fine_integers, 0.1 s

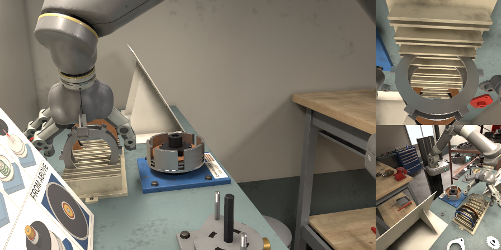R 737 16 91, 19 -47 -86, 93 37 1, 143, tips 0 -84 176, 30 123 158, 0 82 179, -30 125 156. Base. Camera 424 640 332, 16 -95 -29, -99 -16 -2
73739,1616,9142,15081,22057,-3947,14286,0,-8439,17637,3034,12333,15757,0,8176,17900,-3034,12536,15639,0,0,0

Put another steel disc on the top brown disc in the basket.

73748,1646,7801,15072,22092,-4009,13735,0,-7843,17590,3034,12456,15720,0,7713,17804,-3034,12445,15621,8,0,5
